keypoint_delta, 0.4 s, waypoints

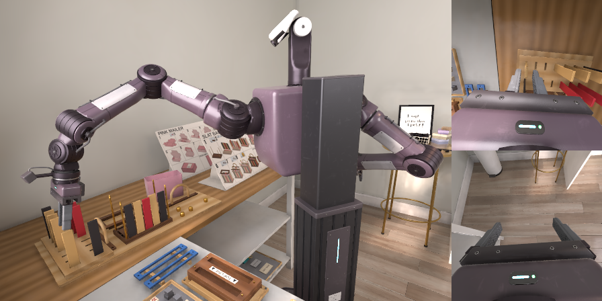R 608 547 1293, 40 73 55, 81 0 -59, 110. L -478 378 665, -15 98 -16, -72 0 69, 24. Base. Camera 542, -2 27 96, 100 6 0

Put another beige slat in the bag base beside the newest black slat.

R500500500500499499500500499 L500535500 B500500500
